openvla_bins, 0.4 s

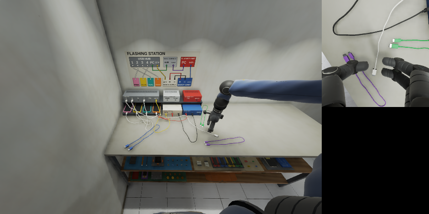R 390 163 856, 0 76 65, 42 -59 69, 31, tips 0 -28 159, 15 26 160, -15 26 160. Base. Camera 755, -1 -76 -65

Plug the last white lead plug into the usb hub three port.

156 151 136 129 149 147 52 128 128 128 128 128 128 128 128 128 128 128 128
